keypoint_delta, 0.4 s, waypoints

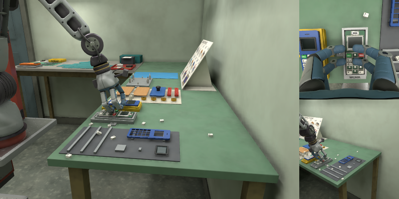R -118 284 762, 33 94 -3, -12 0 -99, 15, tips 18 -16 131, 18 16 131, -18 16 130, -18 -16 130. Base. Camera 1141, 0 31 95, 100 0 0

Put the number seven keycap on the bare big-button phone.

R541482479503500490496500492t500500500i500500500m500501500r500500500
